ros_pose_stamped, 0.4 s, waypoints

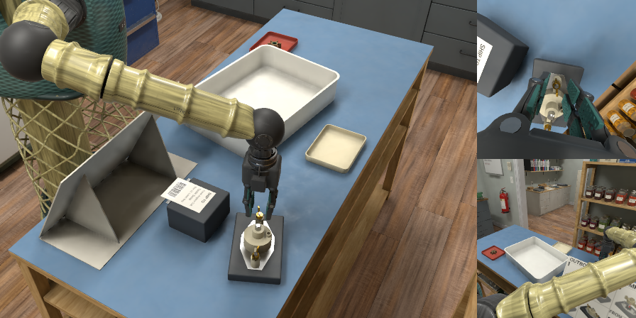R 731 -649 97, 0 0 -100, 100 -6 0, 34. Base. Camera 799 -1484 989, -11 74 -67, 99 14 0
pose: {position: {x: 0.7311, y: -0.6487, z: 0.0970}, orientation: {x: -0.727, y: -0.686, z: 0.001, w: 0.001}}
gripper: {position: 0.0340}
base: {forward: 0.0000, left: 0.0000, turn_left: 0.000}

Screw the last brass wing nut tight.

pose: {position: {x: 0.7310, y: -0.6499, z: 0.0873}, orientation: {x: -0.593, y: -0.805, z: -0.002, w: 0.000}}
base: {forward: 0.0000, left: -0.0001, turn_left: 0.000}
